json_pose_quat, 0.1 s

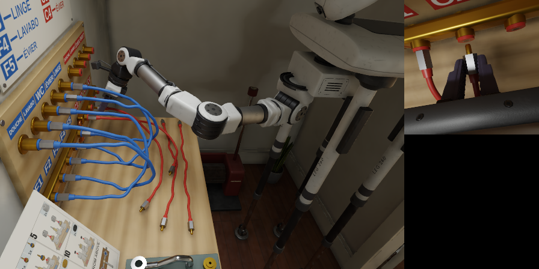R 917 -120 166, 47 0 -88, -2 -100 -1, 18. Camera 737 754 709, -19 -78 -60, -98 15 12
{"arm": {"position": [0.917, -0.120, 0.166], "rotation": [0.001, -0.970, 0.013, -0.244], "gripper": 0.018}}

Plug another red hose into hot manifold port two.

{"arm": {"position": [0.927, -0.121, 0.166], "rotation": [0.001, -0.969, 0.013, -0.245], "gripper": 0.000}}
